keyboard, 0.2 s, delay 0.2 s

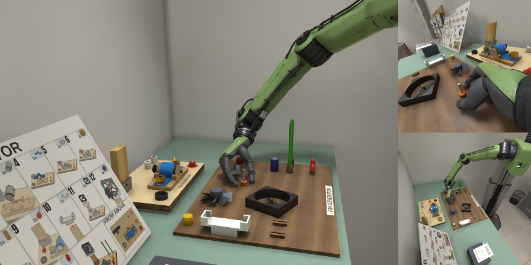R 108 406 956, 26 72 -64, -92 0 -38, 21, tips 16 22 125, 16 72 126, 6 44 74, -10 40 66. Base. Camera 428, -1 27 96, 100 3 0

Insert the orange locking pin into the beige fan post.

> x9 thumb 0 2 0 index 0 -2 0
